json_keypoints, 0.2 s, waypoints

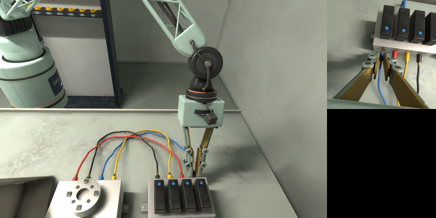R 835 -633 68, 0 -42 -91, -100 0 0, 14. Camera 683 -938 599, 8 75 -66, 100 -6 6
{"arm": {"points": [834.7, -583.1, 176.8, 851.3, -633.1, 67.8, 817.8, -633.1, 67.8]}}

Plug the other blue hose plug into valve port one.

{"arm": {"points": [835.2, -589.5, 176.6, 845.4, -640.0, 67.8, 825.4, -640.0, 67.7]}}
